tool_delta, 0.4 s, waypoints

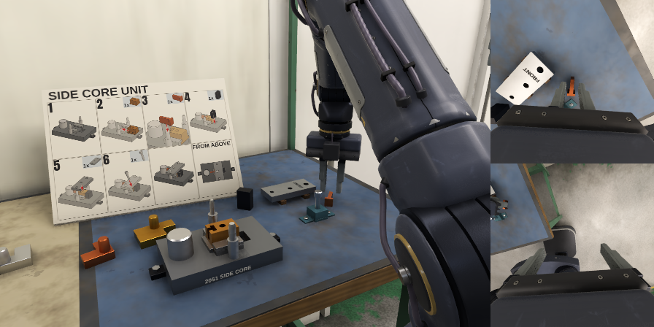R 511 53 665, 0 100 0, 97 0 24, 110. L 185 324 713, 0 100 0, 93 0 -36, 24. Base. Camera 363, -1 35 94, 100 3 0

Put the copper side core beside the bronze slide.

R500500500500500500500 L500500520500500500476 B500500500
